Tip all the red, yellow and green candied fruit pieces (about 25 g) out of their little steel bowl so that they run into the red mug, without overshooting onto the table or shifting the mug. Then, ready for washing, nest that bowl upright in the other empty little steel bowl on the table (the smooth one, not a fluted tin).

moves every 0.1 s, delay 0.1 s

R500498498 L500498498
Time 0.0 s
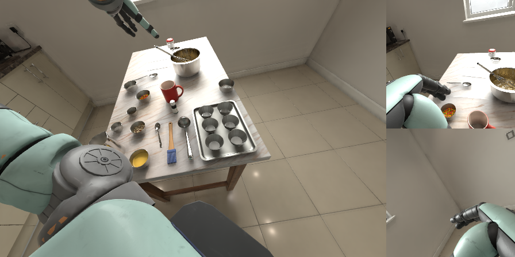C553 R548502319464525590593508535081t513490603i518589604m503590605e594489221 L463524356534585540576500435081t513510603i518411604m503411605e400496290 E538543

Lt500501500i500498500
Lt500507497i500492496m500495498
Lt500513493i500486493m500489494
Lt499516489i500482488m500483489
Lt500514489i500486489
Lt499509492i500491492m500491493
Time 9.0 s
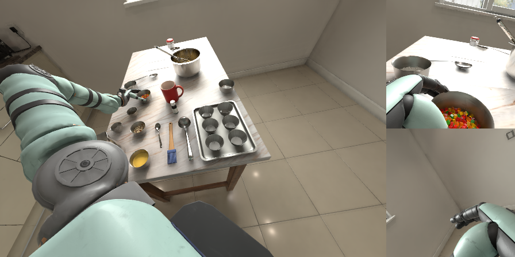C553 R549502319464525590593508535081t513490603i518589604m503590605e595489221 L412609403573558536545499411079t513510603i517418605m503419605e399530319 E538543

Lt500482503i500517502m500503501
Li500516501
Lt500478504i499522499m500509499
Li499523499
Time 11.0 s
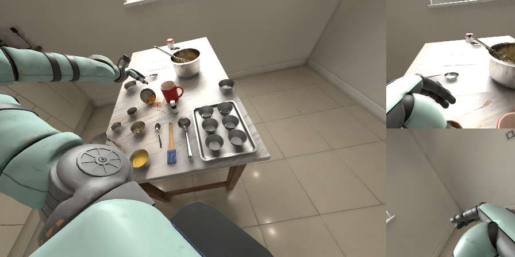C553 R549502319464525590593508535081t513490603i518589604m503590605e594489221 L429580393554580527549496413050t513490605i517429605m503427605e394509300 E538543

L499499498500500500500
hold
hold
hold
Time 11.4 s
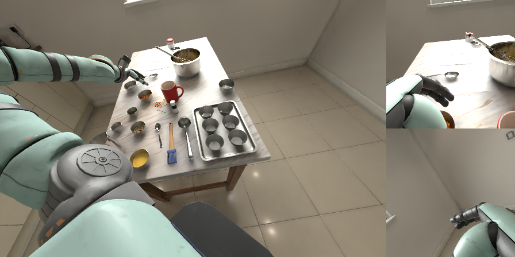C553 R549502319464525590593508535081t513490603i518589604m503590605e595489221 L429580393554580526549496413057t512496605i517426605m504425605e395509300 E538543

hold
hold
hold
hold
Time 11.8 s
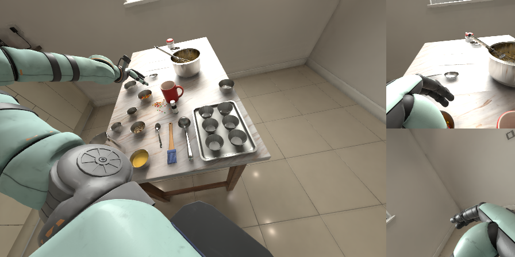C553 R549502319464525590593508535081t513490603i518589604m503590605e595489221 L429580393554580526549496413058t512496605i517426605m504425605e395509300 E538543

Li500499500
Lt500503500i499496501m500508498
Lt500508500i498493501m500523488
Lt500512499i496489499m501535469
Lt500511498m501527464
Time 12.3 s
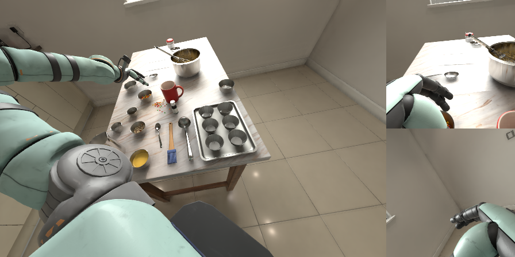C553 R549502319464525590593508535081t513490603i518589604m503590605e595489221 L429580393554580526549496413058t512501605i516419606m504442598e395509300 E538543

Li498493498m501514475
hold
Lm501502494
Lt501501500m500500495
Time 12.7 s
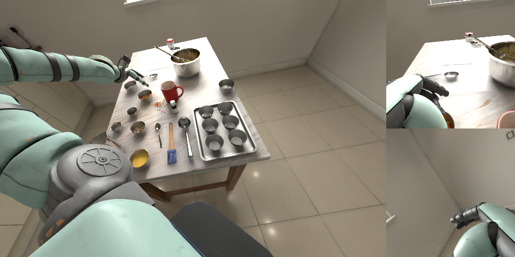C553 R549502319464525590593508535081t513490603i518589604m503590605e595489221 L429580393554580526549496413060t512510603i513411604m505464567e395509300 E538543

hold
L501499497500500502500t500492500i499510499
L502500493499501504500t500487496i499516492
L504502488497503507500t500485489i500516488
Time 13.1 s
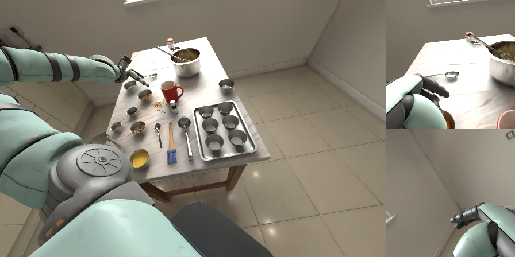C553 R549502319464525590593508535081t513490603i518589604m503590605e595489221 L430580393553581526549496413052t513506604i513418604m505463562e395509300 E538543

L507505484496504511500t500487488i501511489
L508507483495505514500t500489491i501510494
L508510483495505515500t501489496i501510498
L507513483494505515500t501491498i501510500
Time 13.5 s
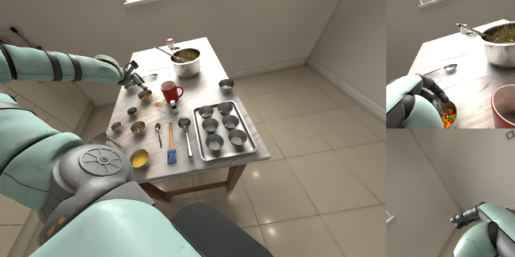C553 R549502319464525590593508535081t513490603i518589604m503590605e595489221 L432584386539591517543499410027t513488592i513435592m505463562e395507299 E538543

L507515485494505516500t501490499i500505500
L507516487494506516500t501492500i501505500
L506517489494506516500t499502500i500502499
L506519491495505515500t500502499i501505498m501500498
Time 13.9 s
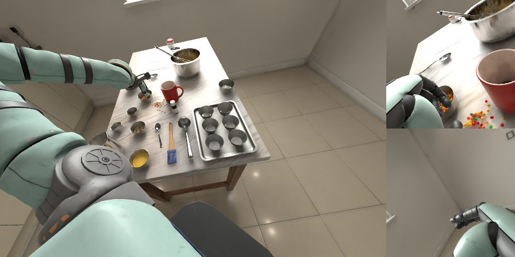C553 R549502319464525590593508535081t513490603i518589604m503590605e595489221 L434592380517598506536500407012t514478591i514443592m505464562e396509303 E538543

L505522493495504513500t500501500i500502500m501500500
L504521495497503509500t501497500m500500501
L503518496t501496500
L501512497500500501500t500499500i500502500
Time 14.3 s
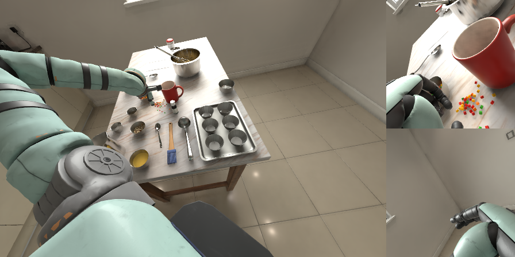C553 R549502319464525590593508535081t513490603i518589604m503590605e595489221 L435602377500600500530500405011t514479591i515445591m505464562e397516310 E538543

Lt500497499i501504499m500500498
L500499498500500500500t499500500i500501500m500499500
Lt500499500i500498500
Lm500500501
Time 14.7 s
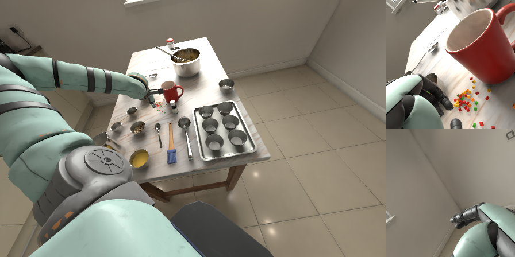C553 R549502319464525590593508535081t513490603i518589604m503590605e595489221 L435604377500600500531500405008t514476590i515447591m505463562e398518312 E538543

L500502499
L500509499
L500516499
L500521498
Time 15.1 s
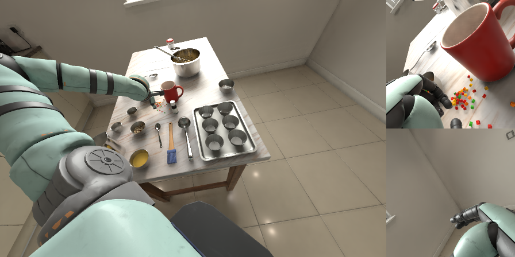C553 R549502319464525590593508535081t513490603i518589604m503590605e595489221 L435608377500600500531500405009t514476590i515445591m505463562e398519313 E538543

L500520498
L500514499
L500508499
L500504498
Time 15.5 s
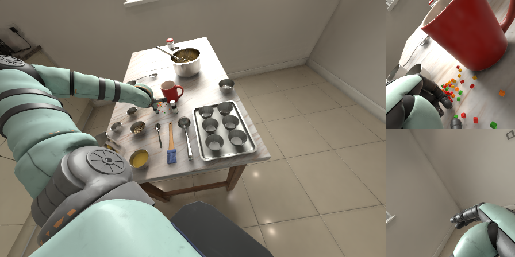C553 R549502319464525590593508535081t513490603i518589604m503590605e595489221 L435616377500600500530500405009t514476590i515445591m505463562e398524316 E538543

L500501498
L500501499
Li499500501
hold
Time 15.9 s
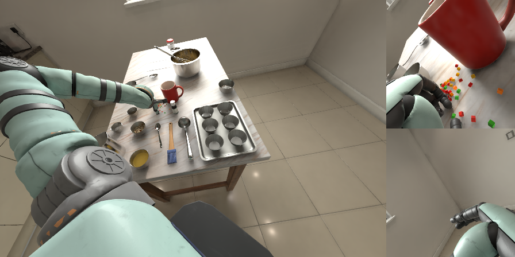C553 R549502319464525590593508535081t513490603i518589604m503590605e595489221 L435617377500600500531500405009t514476590i515446591m505463562e398526317 E538543

Lt500500501i499500502
hold
hold
hold
